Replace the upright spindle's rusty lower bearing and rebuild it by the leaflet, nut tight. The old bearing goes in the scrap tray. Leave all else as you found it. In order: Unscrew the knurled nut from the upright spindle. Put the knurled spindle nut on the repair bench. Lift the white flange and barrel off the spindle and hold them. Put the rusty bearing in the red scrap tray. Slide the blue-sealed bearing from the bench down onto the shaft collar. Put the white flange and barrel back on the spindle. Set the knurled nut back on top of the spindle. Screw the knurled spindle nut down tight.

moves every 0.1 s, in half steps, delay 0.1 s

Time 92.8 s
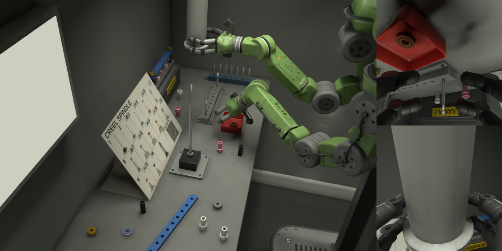C538 R506656590411509544544500590065t518457646i518538646m482548646r482449646e625695552 L534738578461579548424502435045t518531631i518470631m482471630r482529630e600703483

L456502399494474496500m500499500
L455500397497474497500
L455500397497474497500
L455500397497474497500
L455502397495472498500
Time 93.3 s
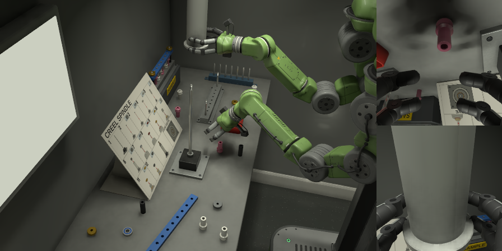C538 R506656590411509544544500590065t518457646i518538646m482548646r482449646e625695552 L522738550454582535442503419044t518530631i518470631m482470630r482530630e602706472

L456500399496472500500
L456500399497474499500
L458502398497474499500
L456500399496474500500
L456500399496474502500
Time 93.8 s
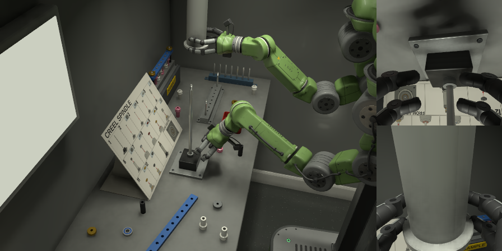C538 R506656590411509544544500590065t518457646i518538646m482548646r482449646e625695552 L510739523449583521463501407044t518530631i518470631m482470630r482530630e602707465

L457500401499474503500e497494482
L457500401499472503500
L457500401497472503500
L453502403497474503500
L447502407497474503500
